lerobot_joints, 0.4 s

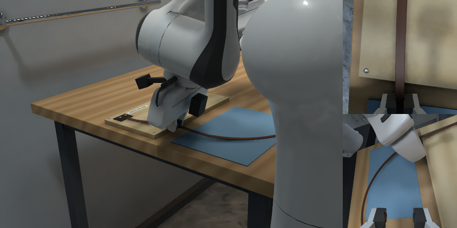R joints -4 16 38 126 59 50 -97, 474 26 157, -30 72 -63, 93 6 -37, 30. L joints -6 11 14 153 -67 8 93, 458 233 27, 25 4 -97, 32 -95 4, 7. Camera -116 737 341, 71 -61 -36, -66 -75 -4
{"right_j1.pos": -4.5, "right_j2.pos": 15.9, "right_j3.pos": 37.5, "right_j4.pos": 126.5, "right_j5.pos": 59.1, "right_j6.pos": 49.8, "right_j7.pos": -96.6, "right_grip.pos": 37, "left_j1.pos": -5.6, "left_j2.pos": 10.7, "left_j3.pos": 14.3, "left_j4.pos": 152.8, "left_j5.pos": -67.3, "left_j6.pos": 7.7, "left_j7.pos": 93.1, "left_grip.pos": 9}

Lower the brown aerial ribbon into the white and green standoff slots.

{"right_j1.pos": -4.3, "right_j2.pos": 17.3, "right_j3.pos": 37.8, "right_j4.pos": 126.2, "right_j5.pos": 62.4, "right_j6.pos": 50.8, "right_j7.pos": -90.9, "right_grip.pos": 37, "left_j1.pos": -27.4, "left_j2.pos": 7.7, "left_j3.pos": 37.7, "left_j4.pos": 158.3, "left_j5.pos": -26.7, "left_j6.pos": 3.7, "left_j7.pos": 55.4, "left_grip.pos": 8}
